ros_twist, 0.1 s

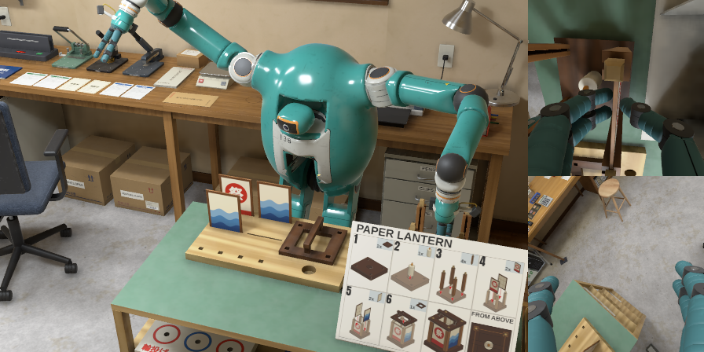R 405 -522 525, 59 -29 -75, -68 -68 -28, 126, tips 0 -75 146, 12 74 147, -12 74 147. L 457 524 171, -8 -2 -100, 100 4 -8, 7, tips 0 13 145, 12 -12 146, -12 -12 146. Base. Camera 1923 715 1221, -78 -37 -51, -41 91 -3

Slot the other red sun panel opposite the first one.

right_twist: {linear: {x: 0.000, y: 0.000, z: 0.000}, angular: {x: 0.00, y: 0.00, z: 0.00}}
right_gripper: {position: 0.126}
right_thumb: {thumb_x: 0.000, thumb_y: 0.000, thumb_z: 0.000}
right_index: {index_x: 0.000, index_y: 0.000, index_z: 0.000}
right_middle: {middle_x: 0.000, middle_y: 0.000, middle_z: 0.000}
left_twist: {linear: {x: 0.000, y: 0.000, z: 0.000}, angular: {x: 0.00, y: 0.00, z: 0.00}}
left_gripper: {position: 0.017}
left_thumb: {thumb_x: 0.000, thumb_y: 0.000, thumb_z: 0.000}
left_index: {index_x: 0.000, index_y: 0.000, index_z: 0.000}
left_middle: {middle_x: 0.000, middle_y: 0.000, middle_z: 0.000}
cmd_vel: {linear: {x: 0.000, y: 0.000}, angular: {z: 0.00}}
